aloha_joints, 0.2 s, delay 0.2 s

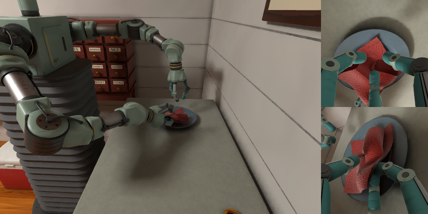R joints 53 42 -77 97 -134 24 -8, 597 -79 50, 56 67 -49, -13 -51 -85, 19, tips 0 -35 148, 7 4 147, -8 4 147. L joints 94 11 -113 60 -98 76 36, 646 62 95, 13 -9 -99, 98 19 11, 31, tips 0 23 147, 20 -12 146, -20 -11 146. Torso joints 418. Camera 584 -812 500, -3 88 -47, 100 4 1
[1.639, 0.186, -1.971, 1.047, -1.718, 1.321, 0.635, 0.21, 0.000, 0.023, 0.147, 0.020, -0.012, 0.146, -0.020, -0.011, 0.146, 0.929, 0.735, -1.338, 1.694, -2.347, 0.423, -0.139, 0.13, 0.000, -0.035, 0.148, 0.007, 0.004, 0.147, -0.008, 0.004, 0.147, 0.418]

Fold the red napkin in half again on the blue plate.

[1.641, 0.187, -1.971, 1.049, -1.718, 1.322, 0.635, 0.21, 0.000, 0.023, 0.147, 0.021, -0.012, 0.146, -0.020, -0.012, 0.146, 0.929, 0.735, -1.338, 1.695, -2.347, 0.423, -0.138, 0.03, 0.000, -0.012, 0.147, 0.007, 0.004, 0.147, -0.007, 0.004, 0.147, 0.418]
